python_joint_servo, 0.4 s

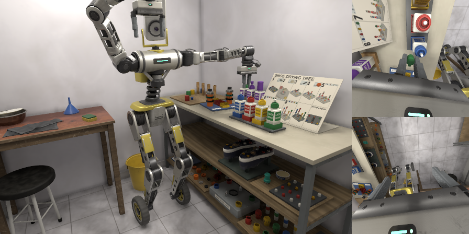R joints 158 29 -135 75 -37 105 -150, 405 -227 1291, 0 0 -100, 0 -100 0, 110. L joints 86 87 -80 105 -88 96 -1, 366 445 988, 0 0 -100, -33 -94 0, 19. Torso joints 410. Base. Camera 1275 -689 1231, -80 53 -30, 56 83 -4
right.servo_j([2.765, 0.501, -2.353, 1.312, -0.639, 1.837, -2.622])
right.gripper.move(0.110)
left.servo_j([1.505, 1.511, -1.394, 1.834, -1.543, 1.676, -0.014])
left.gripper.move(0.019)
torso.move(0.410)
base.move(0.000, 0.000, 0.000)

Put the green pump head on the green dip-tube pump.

right.servo_j([2.763, 0.497, -2.352, 1.309, -0.639, 1.837, -2.622])
left.servo_j([1.505, 1.513, -1.394, 1.835, -1.543, 1.674, -0.015])
left.gripper.move(0.000)
base.move(0.000, 0.000, -0.161)
